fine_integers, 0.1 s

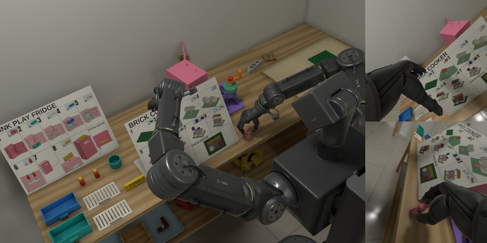R 478 -84 59, 0 0 -100, 50 87 0, 32, tips 12 17 105, 20 61 106, 5 61 105, -8 34 55, -18 32 50. L 507 261 340, 0 0 -100, -100 0 0, 81, tips 13 10 103, 18 -89 104, 3 -90 105, -11 -90 102, -24 -88 86. Base. Camera -315 614 1178, 64 -32 -70, -54 -84 -10
47790,-8374,5892,8052,30356,-76,3182,1223,1697,10470,1981,6143,10557,544,6136,10498,-827,3399,5546,-1826,3242,5042,50740,26108,33982,22212,-22196,-20,8060,1261,1033,10330,1775,-8904,10425,338,-8953,10525,-1056,-9012,10210,-2368,-8787,8574,0,0,0

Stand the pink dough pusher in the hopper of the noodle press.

47806,-8322,5601,8050,30342,-54,3161,1234,1694,10471,2000,6108,10555,495,6125,10493,-830,3405,5500,-1810,3243,5045,50715,26110,33994,22221,-22207,-18,8060,1261,1033,10330,1775,-8904,10425,338,-8953,10525,-1056,-9012,10210,-2368,-8787,8575,7,-3,-4
